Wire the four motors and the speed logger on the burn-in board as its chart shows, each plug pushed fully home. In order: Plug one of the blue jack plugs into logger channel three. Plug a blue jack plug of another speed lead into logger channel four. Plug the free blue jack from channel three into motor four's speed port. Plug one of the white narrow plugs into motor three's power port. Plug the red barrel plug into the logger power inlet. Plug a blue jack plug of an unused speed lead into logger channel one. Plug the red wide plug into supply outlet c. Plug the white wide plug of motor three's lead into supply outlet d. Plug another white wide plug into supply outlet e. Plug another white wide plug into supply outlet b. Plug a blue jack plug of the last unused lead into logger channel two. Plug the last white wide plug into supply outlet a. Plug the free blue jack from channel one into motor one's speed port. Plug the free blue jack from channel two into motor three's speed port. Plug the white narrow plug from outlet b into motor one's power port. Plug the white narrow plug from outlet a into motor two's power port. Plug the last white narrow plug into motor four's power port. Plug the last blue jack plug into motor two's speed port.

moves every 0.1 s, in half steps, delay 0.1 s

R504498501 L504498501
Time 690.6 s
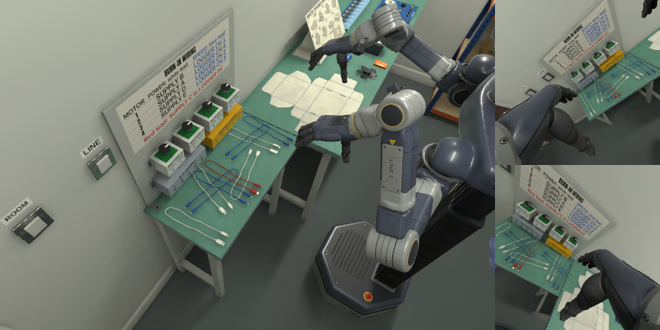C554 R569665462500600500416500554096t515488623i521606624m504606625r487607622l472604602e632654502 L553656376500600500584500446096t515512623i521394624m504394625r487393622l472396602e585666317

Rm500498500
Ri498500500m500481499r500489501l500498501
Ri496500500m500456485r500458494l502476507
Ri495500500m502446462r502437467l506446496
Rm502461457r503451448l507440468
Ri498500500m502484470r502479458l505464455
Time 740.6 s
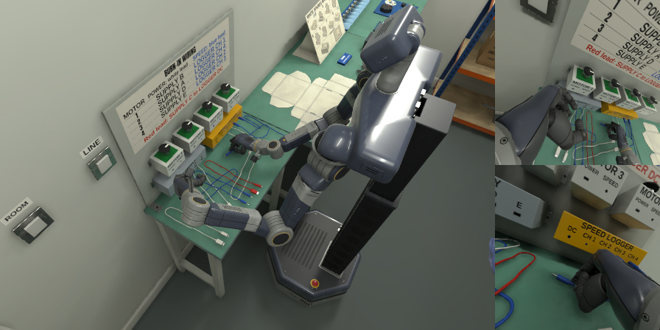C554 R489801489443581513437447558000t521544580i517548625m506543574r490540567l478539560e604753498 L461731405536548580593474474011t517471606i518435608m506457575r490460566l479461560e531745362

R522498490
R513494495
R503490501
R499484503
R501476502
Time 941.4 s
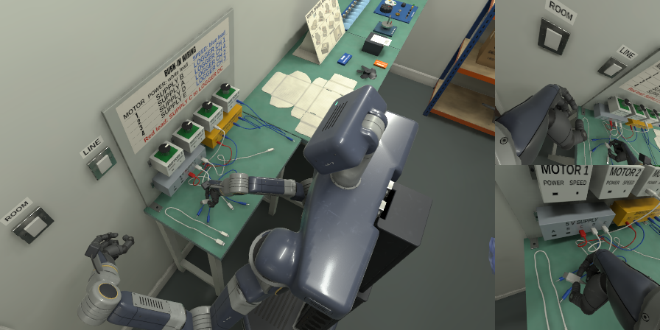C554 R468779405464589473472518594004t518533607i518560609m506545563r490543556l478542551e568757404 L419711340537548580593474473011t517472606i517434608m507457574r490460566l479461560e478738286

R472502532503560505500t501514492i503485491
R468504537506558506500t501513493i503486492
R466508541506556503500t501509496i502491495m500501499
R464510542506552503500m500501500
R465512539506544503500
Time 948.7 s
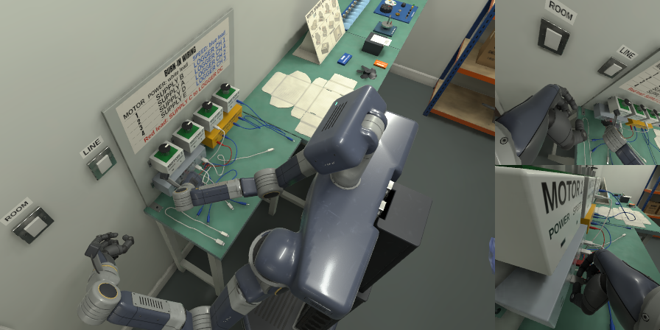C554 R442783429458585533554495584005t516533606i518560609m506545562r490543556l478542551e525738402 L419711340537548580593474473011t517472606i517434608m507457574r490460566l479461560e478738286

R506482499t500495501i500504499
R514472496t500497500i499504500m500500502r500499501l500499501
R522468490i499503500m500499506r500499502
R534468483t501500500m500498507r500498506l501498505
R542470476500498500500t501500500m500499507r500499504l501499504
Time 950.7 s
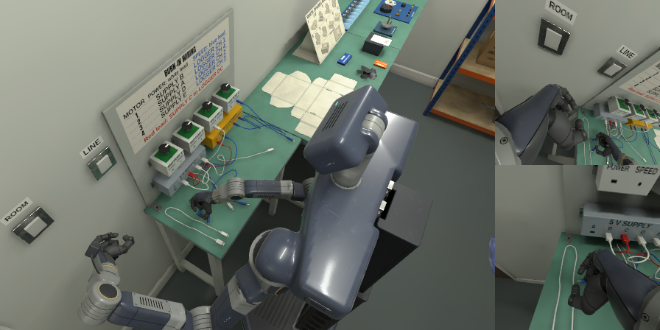C554 R459792399475587457422509562011t517528606i517566608m506544574r490540566l478539560e570757405 L419711340537548580593474473011t517472606i517434608m507457574r490460566l479461560e478738286

R507532540501472497500
R507526524502480499500
R504518511502488499500
R503510505
hold
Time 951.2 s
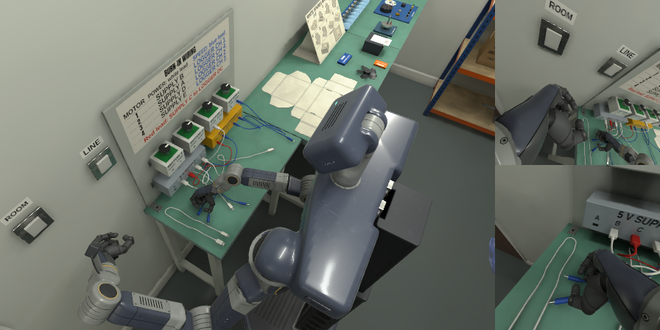C554 R460800406487587453411510544011t517528606i517566608m506544574r490540566l478539560e568757407 L419711340537548580593474473011t517472606i517434608m507457574r490460566l479461560e478738286

R503500501500500500500
hold
R501500502t500503500i500496500
R497504502500494500500t501506498i501495498r500500499l500500499
R491508501500490500500t500502500i500497500r499500500l501500500
R491506501500492500500t501505498i501495498m500500499r500500499l500500499
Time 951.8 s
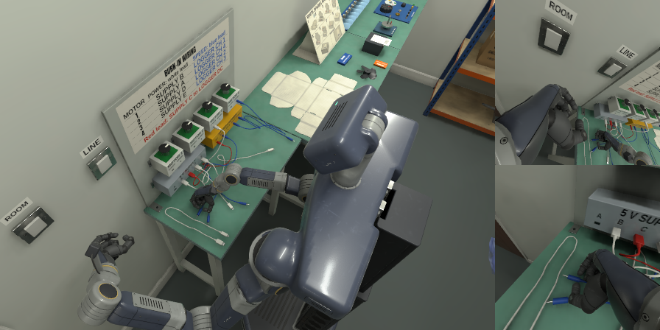C554 R459801407489588453409511541005t518532606i518562607m506544574r490540566l479539559e566756409 L420711340537548580593474473011t517472606i517434608m507457574r490460566l479461560e478738286

R496506500500494500500t501512494i502488494m500500497r500500497l500500498
R498510501500496500500t500499500i500498500m500500501r501500500l500500501
R501516502t500494503i499505503m500500502r500500501
R503516501t499492504r500500502
R503512498
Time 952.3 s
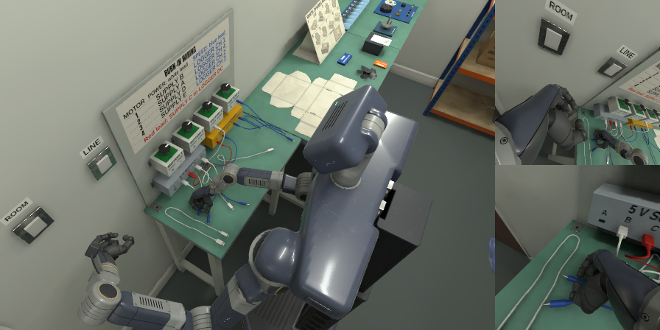C554 R458804407491588453408511538004t518533606i518560607m506544574r490540565l479539560e565756410 L419711340537548580593474473011t517472606i517434608m507457574r490460566l479461560e478738286

R502506499
hold
Ri499503502
R504504500
Rt500504500i500498502
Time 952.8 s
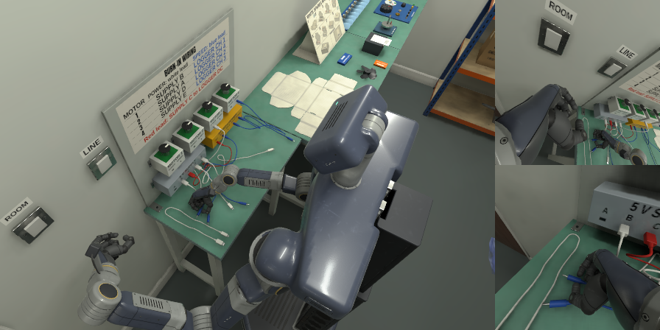C554 R458805407490588453408510538006t517531606i518561606m506544574r490540566l479539560e565756410 L420711340537548580593474473011t517472606i517434608m507457574r490460566l479461560e478738286

Rt500505500i500497502
Ri500496501
Rt500503500i500495500
Rt500497500
Rt500500499i500498499l500500499
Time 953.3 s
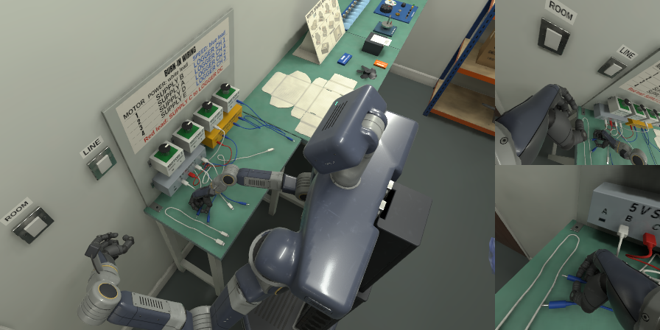C554 R457805407490588453408510538000t517536607i518557608m506544574r490540566l479539560e565756410 L419711340537548580593474473011t517472606i517434608m507457574r490460566l479461560e478738286

Rt501506496i501493496m500500497r500500498l500500498
Rt502512493i502490494r500500497l501500497
Rt502513493i503489494m500500497r500500497
R504500500m500500497r500500497l501501497
R504496500m500500497r500500497
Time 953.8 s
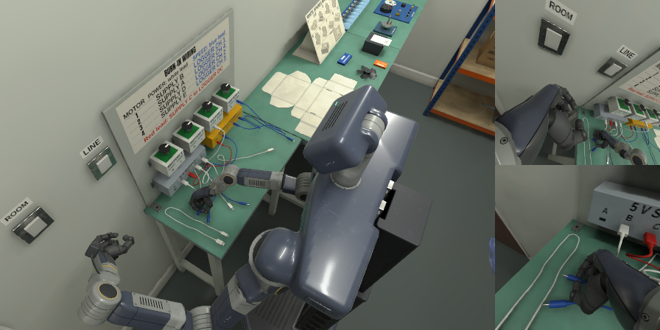C554 R458805407490588453408510538000t518536606i519556607m506544570r490540563l479539557e565756410 L419711340537548580593474473011t517472606i517434608m507457574r490460566l479461560e478738286

R503488501i502488493m500500497r500500497l500500498
R503482501t501509496i502491496m500500497r500500497l500500498e501500509
R503476501t500505498i499494497m500500497l500500498
R504472502i498494497m500500497r500501497l500501498
R508464507500508500500t500507497i500492496m500500497l500501498
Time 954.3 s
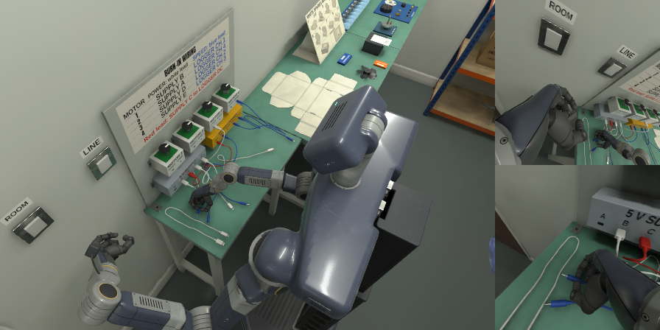C554 R458800407490588453408511538000t518536606i519556608m507544565r491540558l479540553e565756411 L419711340537548580593474473011t517472606i517434608m507457574r490460566l479461560e478738286

R519456512501516497500t501509496i502491495m500501498
R535448524500522493500t501510495i502490494m500501498r499501499l500501499
R550444538500526488500t501512494i502489493l500501499
R563444549501532486500t501513493i501487492r499502499
R571446556501536486500t501514492i501487491
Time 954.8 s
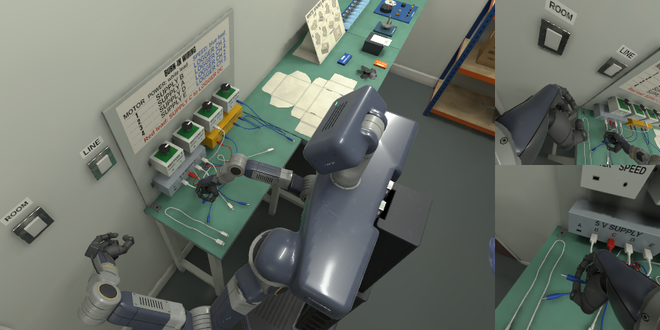C554 R466788413487588455418516555000t518536606i521556608m507545563r490542556l478542551e569757408 L419711340537548580593474473011t517472606i517434608m507457574r490460566l479461560e478738286

R574448561498540485500
R572452565496542486500
R570460566495544487500
R568464569493546488500
R564468574494548490500
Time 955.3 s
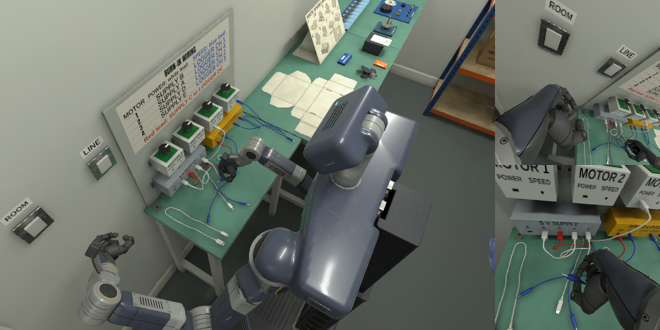C554 R487773433479589460453527584000t517536606i520556608m507545562r490543556l478542551e575758403 L419711340537548580593474473011t517472606i517434608m507457574r490460566l479461560e478738286

R560474576493548492500
R555482579493550495500
R548488583494550497500
R541494587495550499500t502511494i501488493
R534502591497550502500t501507496i500492495
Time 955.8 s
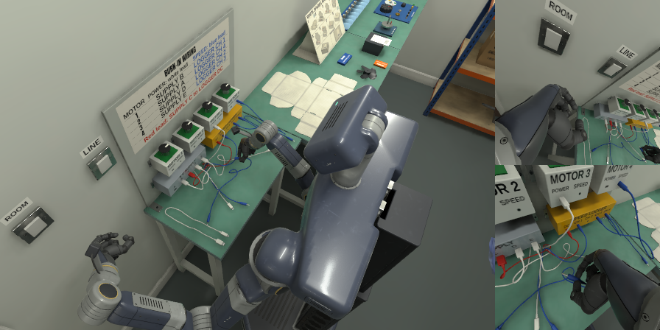C554 R500769453466588466493534594000t517536606i520556608m507545562r490543556l478542551e573757405 L420711340537548580593474473011t517472606i517434608m507457574r490460566l479461560e478738286

R522512594500548504500t501506497i500493496
R511522595503544505500t501507497
R501530597507542508500
R492536595508538509500t501508496i501491495
R484538583507532508500t501510495i501490494
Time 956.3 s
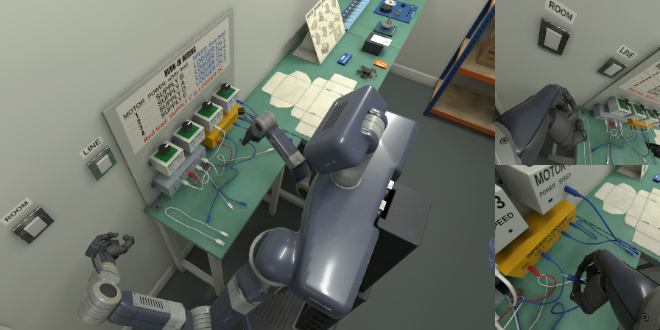C554 R502776483449585488534533588000t517536606i520556609m507545562r490543556l478542551e567756412 L420711340536548580593474473011t517472606i517434608m507457574r490460566l479461560e478738286

R478536570507526505500t501511494i501489493
R475530553506518503500t501512493i502488492
R475524537506512503500t501514492i501487491
R481518523504510502500
R486512512
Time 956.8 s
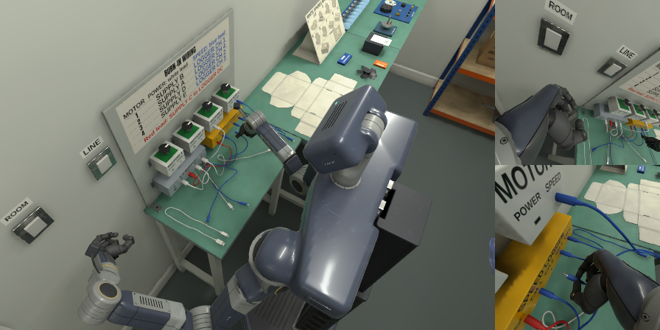C554 R496783497445584500547531583000t517536606i519556609m507545562r490543556l478542551e562755417 L419711340536548580593474473011t517472606i517434608m507457574r490460566l479461560e478738286

Rt501511494i501488492
R498500501t501508496i500492495
R502500499500502500500t501506497i499493496
hold
hold
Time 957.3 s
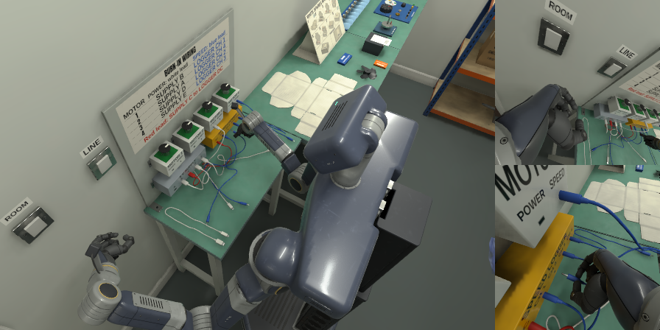C554 R494784498445584501549531581000t517536606i518556609m507545562r490543556l478542551e561754418 L420711340537548580593474473011t517472606i517434608m507457574r490460566l479461560e478738286

hold
hold
hold
hold
R497500502499498498500
R494500506497496495500
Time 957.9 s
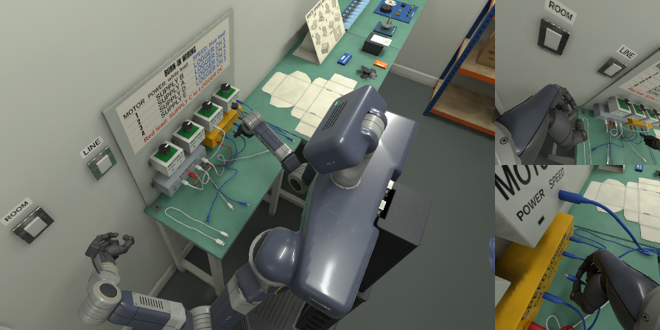C554 R494784498446584501549531582000t517536606i518556609m507545562r490543556l478542551e560754419 L420711340537548580593474473011t517472606i517434608m507457574r490460566l479461560e478738286

R492500507496496493500
R492500507496496493500
R491500505
R493500504t501507497
R495500503t501509496i502491495
